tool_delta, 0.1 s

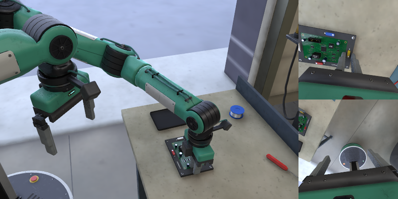R -169 408 429, 0 100 0, -49 0 -87, 110. L 135 691 556, 0 100 1, 27 1 -96, 16. Camera 1532, -1 61 79, 100 1 0

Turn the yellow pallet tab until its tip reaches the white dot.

R500500500500500500500 L500500500500500500500
